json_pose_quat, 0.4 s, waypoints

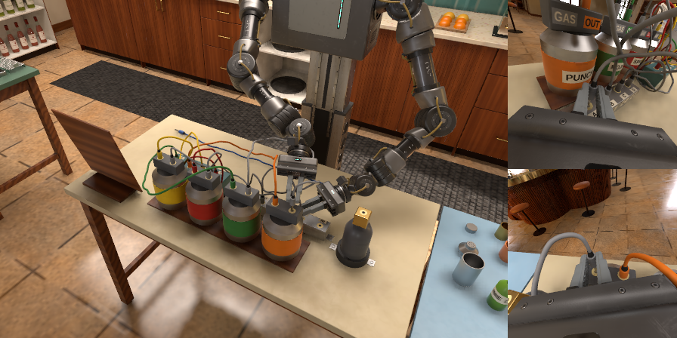R 670 183 234, 86 30 -42, 33 -95 0, 15. L 557 179 86, 72 -65 -24, -67 -74 0, 15. Base. Camera 1361 452 935, -67 -38 -63, -50 87 0
{"right": {"position": [0.670, 0.183, 0.234], "rotation": [0.089, -0.830, -0.139, -0.532], "gripper": 0.015}, "left": {"position": [0.557, 0.179, 0.086], "rotation": [0.220, 0.735, -0.282, 0.577], "gripper": 0.015}, "base": [0.000, 0.000, 0.000]}

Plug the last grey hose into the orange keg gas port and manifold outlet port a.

{"right": {"position": [0.670, 0.183, 0.231], "rotation": [0.088, -0.831, -0.140, -0.532], "gripper": 0.000}, "left": {"position": [0.552, 0.182, 0.075], "rotation": [0.200, 0.771, -0.297, 0.526], "gripper": 0.000}}
